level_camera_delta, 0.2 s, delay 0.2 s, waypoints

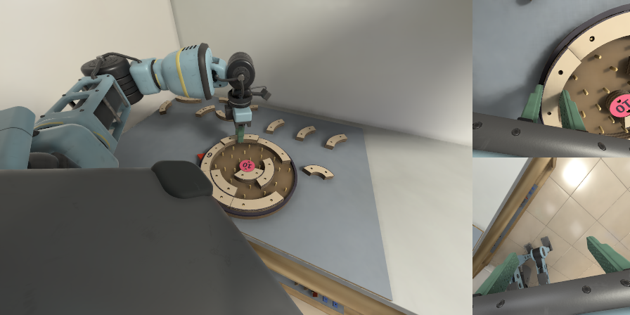R 376 228 -202, 0 100 0, 47 0 -88, 110. L 11 349 431, 0 100 1, 17 1 -99, 28. Base. Head 52 47. Camera 408, 0 73 68, 100 0 0

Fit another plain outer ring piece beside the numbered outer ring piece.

R500500501 L500519500500499500497 B500500500
